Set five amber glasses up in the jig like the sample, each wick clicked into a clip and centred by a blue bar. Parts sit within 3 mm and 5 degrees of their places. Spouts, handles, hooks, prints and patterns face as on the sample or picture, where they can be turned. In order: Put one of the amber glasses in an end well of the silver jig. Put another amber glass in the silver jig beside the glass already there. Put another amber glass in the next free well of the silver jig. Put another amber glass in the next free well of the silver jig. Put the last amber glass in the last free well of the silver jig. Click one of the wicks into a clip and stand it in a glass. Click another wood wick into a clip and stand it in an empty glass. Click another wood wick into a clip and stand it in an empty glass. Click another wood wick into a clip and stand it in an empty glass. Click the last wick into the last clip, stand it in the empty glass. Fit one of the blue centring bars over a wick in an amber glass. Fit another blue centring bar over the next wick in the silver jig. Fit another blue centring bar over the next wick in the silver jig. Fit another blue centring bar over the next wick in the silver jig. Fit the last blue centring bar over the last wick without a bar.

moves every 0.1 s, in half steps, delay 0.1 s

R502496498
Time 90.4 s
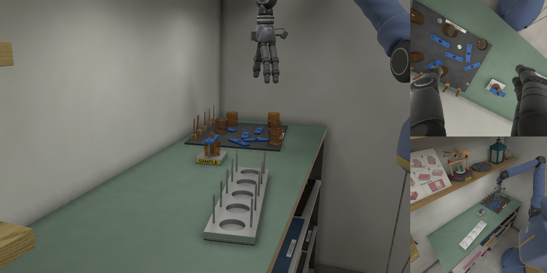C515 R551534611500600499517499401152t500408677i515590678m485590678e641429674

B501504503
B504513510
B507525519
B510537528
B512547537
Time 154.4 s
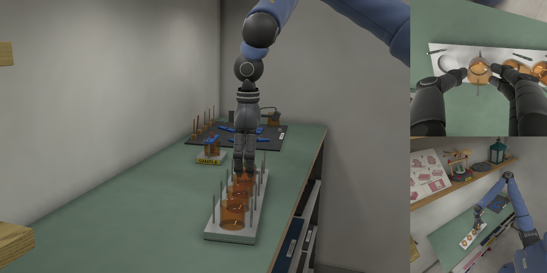C515 R527585506500600500478500402044t500466676i515533678m485533677e578444586

hold
R502496498
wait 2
Rt500505499i500495499m500496499
Rt500501500i500499500m500499500
Rt500499500i500502500m500502500
Rt500498500i500503500m500503500
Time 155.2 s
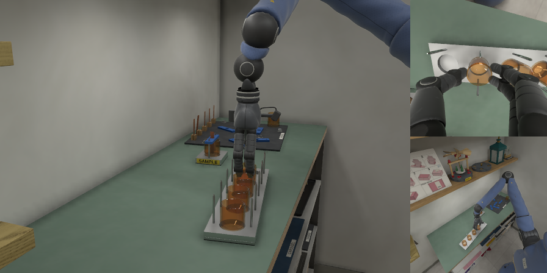C515 R527585506500600500478500402046t500465676i515534678m485533677e578444586

Rt500497500i500504500m500504500
R502498498
hold
Ri500502500
hold
Ri500503500
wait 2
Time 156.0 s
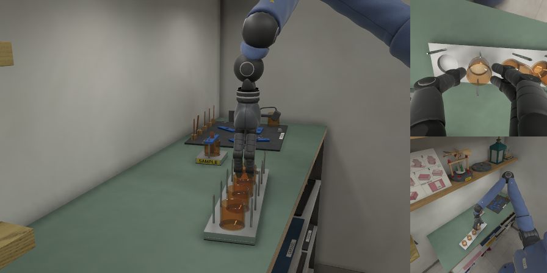C515 R527585506500600500479500402053t500462676i515537678m485538677e578444586

R504486498
R504472498i500502500
R502448500t500499500i500501500
R503432506t500495500i500503500m500504500
R511428527t500493500i500504500m500506500e559460510
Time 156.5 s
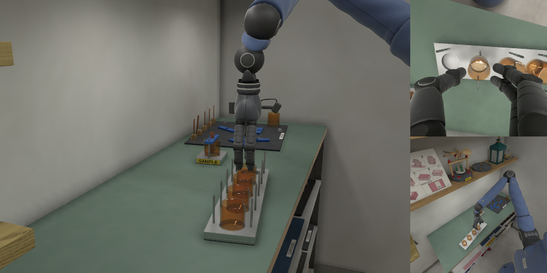C515 R527577506500600500479500402055t500461676i515540678m485538677e581442586

R518438554i500504500e576464522
R522458577
R525484589
R528498598
R529498600e578504541
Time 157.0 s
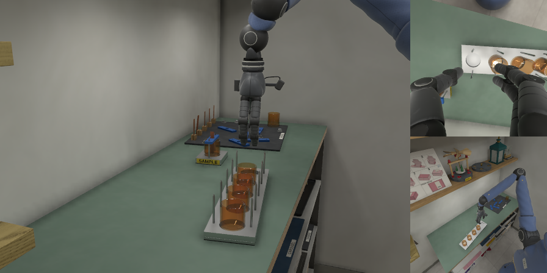C515 R532567524500600499479499402066t500455676i515543678m485543677e601437595

R531496602e581496531
R531496604e580492525
R531498608502502500500e578490519
R531498608e575490514
R531496606
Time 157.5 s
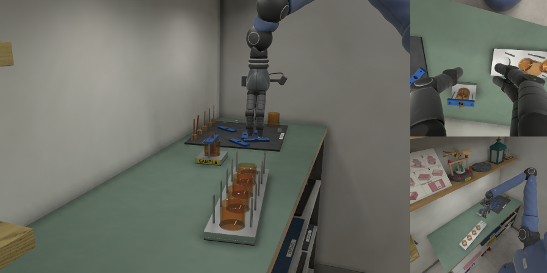C515 R539567552500600499478499402066t500455676i515544678m485543677e624436604

R531496606
R531496606
R531496606
R529496606
R529498604
